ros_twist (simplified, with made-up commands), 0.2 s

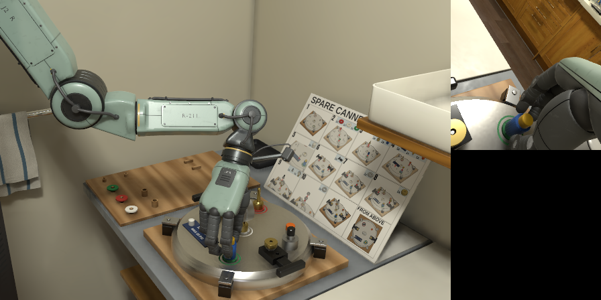R 100 -498 94, 0 -1 -100, -96 30 0, 31, tips 20 31 148, 31 81 150, 8 81 149, -13 49 79. Base. Camera -764 -607 696, 90 13 -41, 15 -99 3

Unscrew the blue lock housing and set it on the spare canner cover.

twist: {linear: {x: 0.000, y: 0.000, z: 0.000}, angular: {x: 0.01, y: 0.00, z: -0.04}}
gripper: {position: 0.031}
thumb: {thumb_x: 0.000, thumb_y: 0.000, thumb_z: 0.000}
index: {index_x: 0.000, index_y: 0.000, index_z: 0.000}
middle: {middle_x: 0.000, middle_y: 0.000, middle_z: 0.000}
ring: {ring_x: 0.000, ring_y: 0.000, ring_z: 0.000}
cmd_vel: {linear: {x: 0.000, y: 0.000}, angular: {z: 0.00}}
